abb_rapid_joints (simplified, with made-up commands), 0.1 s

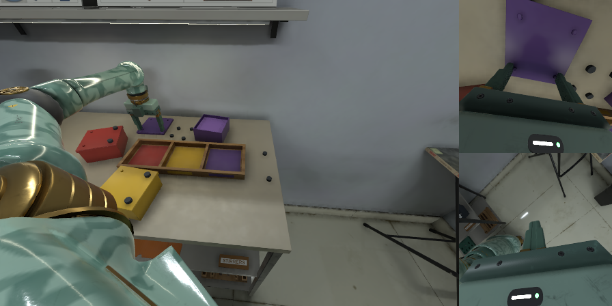R joints 121 130 -86 126 -112 99 -43, 294 -530 123, 49 9 -86, 16 -99 -1, 0. L joints 119 90 -110 68 124 -104 47, 380 690 22, 0 0 -100, 60 -80 0, 87. Torso joints 234. Base. Head 42 43. Camera 173 55 413, 54 49 -68, 67 -74 0
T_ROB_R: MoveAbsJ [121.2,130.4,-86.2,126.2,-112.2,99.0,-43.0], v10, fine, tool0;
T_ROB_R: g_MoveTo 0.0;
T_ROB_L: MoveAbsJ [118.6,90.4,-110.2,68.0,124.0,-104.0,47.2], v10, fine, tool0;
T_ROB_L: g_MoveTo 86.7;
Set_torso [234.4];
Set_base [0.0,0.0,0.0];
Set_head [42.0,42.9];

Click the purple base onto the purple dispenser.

T_ROB_R: MoveAbsJ [121.2,130.4,-86.2,126.2,-112.2,99.0,-43.1], v10, fine, tool0;
T_ROB_L: MoveAbsJ [120.6,90.4,-106.8,69.0,125.2,-111.0,51.3], v150, fine, tool0;
T_ROB_L: g_MoveTo 80.8;
Set_head [41.9,42.9];
